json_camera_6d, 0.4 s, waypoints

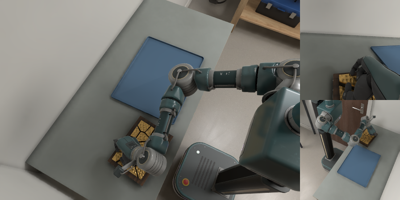R -121 218 841, -34 55 77, -46 -80 37, 13, tips 17 27 107, 18 65 108, 7 45 63, -10 43 56, -22 42 51. Base. Camera 1759, 0 -42 -91
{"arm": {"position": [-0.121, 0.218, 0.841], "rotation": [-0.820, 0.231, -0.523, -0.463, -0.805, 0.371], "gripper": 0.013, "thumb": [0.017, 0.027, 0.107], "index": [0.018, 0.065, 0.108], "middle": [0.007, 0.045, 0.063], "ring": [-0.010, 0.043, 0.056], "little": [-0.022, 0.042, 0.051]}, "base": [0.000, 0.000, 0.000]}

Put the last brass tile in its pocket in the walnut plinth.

{"arm": {"position": [-0.120, 0.222, 0.853], "rotation": [-0.820, 0.233, -0.523, -0.464, -0.805, 0.370], "gripper": 0.000, "thumb": [0.018, 0.037, 0.102], "index": [0.020, 0.053, 0.103], "middle": [0.007, 0.045, 0.063], "ring": [-0.011, 0.044, 0.055], "little": [-0.022, 0.042, 0.051]}, "base": [0.000, 0.000, 0.000]}
